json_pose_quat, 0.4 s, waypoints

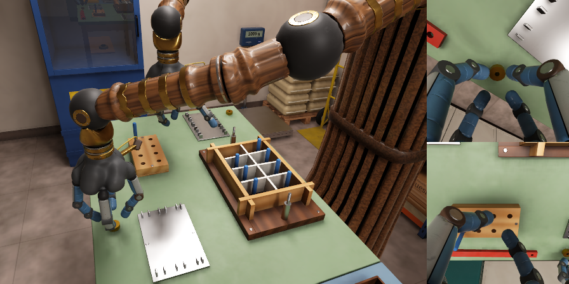R 631 -125 1011, -1 0 -100, 71 71 0, 25, tips 0 -22 179, 146 0 157, 0 22 179, -146 0 158. L 843 125 906, -1 0 -100, -99 13 1, 41, tips 0 30 179, 31 0 179, 0 -31 179, -31 0 179. Base. Camera 829 722 1475, -32 -78 -53, -94 35 5
{"right": {"position": [0.631, -0.125, 1.011], "rotation": [0.003, -0.382, -0.924, 0.000], "gripper": 0.025, "thumb": [0.000, -0.022, 0.179], "index": [0.146, 0.000, 0.157], "middle": [0.000, 0.022, 0.179], "ring": [-0.146, 0.000, 0.158]}, "left": {"position": [0.843, 0.125, 0.906], "rotation": [0.002, 0.661, -0.751, -0.004], "gripper": 0.041, "thumb": [0.000, 0.030, 0.179], "index": [0.031, 0.000, 0.179], "middle": [0.000, -0.031, 0.179], "ring": [-0.031, 0.000, 0.179]}, "base": [0.000, 0.000, 0.000]}

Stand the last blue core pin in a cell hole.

{"right": {"position": [0.723, -0.220, 1.003], "rotation": [0.000, -0.382, -0.924, 0.000], "thumb": [0.000, -0.023, 0.179]}, "left": {"rotation": [0.003, 0.661, -0.751, -0.003], "ring": [-0.030, 0.000, 0.179]}}
